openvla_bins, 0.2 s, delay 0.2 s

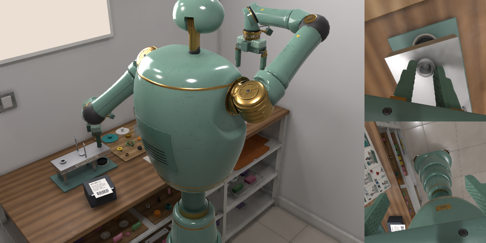R 272 -218 1476, 3 87 48, 67 34 -66, 110. L -420 107 1855, 4 87 50, 21 48 -85, 26. Base. Camera 1113, -3 -87 -48

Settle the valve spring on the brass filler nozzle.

128 128 128 128 128 128 255 128 125 127 128 128 128 59 128 128 128
